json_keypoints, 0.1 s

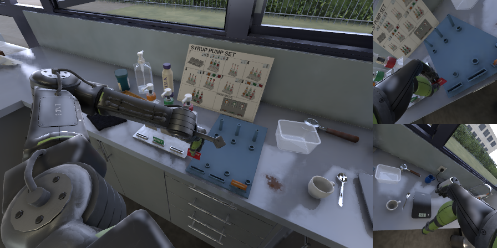R 584 -107 372, 0 0 -100, 100 0 0, 96, tips 15 -12 123, 21 106 124, 4 106 125, -13 107 122, -28 104 102. L 386 364 74, -9 5 -99, -94 -35 7, 0, tips 15 -39 124, 23 -53 125, 5 -53 125, -10 -41 58, -21 -40 53. Base. Head 48 41. Camera 79 65 575, 50 56 -66, 74 -67 0
{"right": {"points": [584.8, -107.1, 491.8, 526.5, -107.3, 372.0, 642.5, -107.2, 371.6], "thumb": [15.0, -12.0, 123.1], "index": [21.1, 105.6, 124.2], "middle": [4.0, 106.3, 125.3], "ring": [-12.5, 106.7, 121.6], "little": [-28.1, 104.4, 102.2]}, "left": {"points": [397.2, 357.4, 193.4, 376.4, 360.4, 74.8, 395.2, 367.3, 73.4], "thumb": [14.8, -39.3, 123.6], "index": [23.2, -53.4, 124.8], "middle": [4.9, -52.5, 124.8], "ring": [-9.6, -40.7, 58.0], "little": [-21.2, -40.1, 52.7]}, "base": [0.0, 0.0, 0.000], "head": [0.840, 0.712]}

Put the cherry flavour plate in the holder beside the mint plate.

{"right": {"points": [585.0, -107.6, 491.6, 526.7, -107.7, 371.8, 642.7, -107.6, 371.5]}, "left": {"points": [396.7, 402.7, 187.4, 371.3, 408.3, 69.8, 390.0, 415.2, 67.8], "thumb": [17.0, -58.0, 115.7], "index": [21.2, -43.7, 120.8], "middle": [5.0, -43.0, 119.9], "ring": [-9.7, -40.9, 57.8], "little": [-21.1, -40.6, 51.8]}, "base": [-0.2, 0.1, 0.000]}
